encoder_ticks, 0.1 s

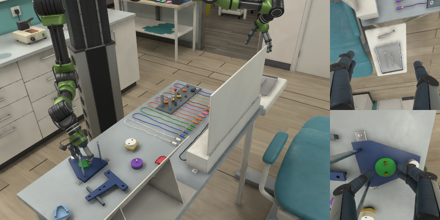R joints 21 0 101 27 -71 136, 505 -325 48, 0 1 -100, -93 -36 0, 53, tips 0 -35 145, 12 35 147, -12 35 146. L joints 50 81 2 -29 -112 -48, 472 757 294, -1 0 -100, -99 -10 1, 126, tips 0 75 145, 12 -74 147, -12 -74 147. Torso joints 726. Base. Camera 1492 -518 909, -71 44 -55, 55 83 -3
2281,2047,3199,2359,1239,3600,53,0,-35,145,12,35,147,-12,35,146,2614,2969,2076,1721,772,1503,126,0,75,145,12,-74,147,-12,-74,147,726,0,0,2048

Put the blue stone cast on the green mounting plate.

2282,2074,3279,2331,1155,3675,67,0,-43,145,12,42,147,-12,42,146,2614,2968,2077,1721,772,1503,126,0,75,145,12,-74,147,-12,-74,147,726,0,0,2048
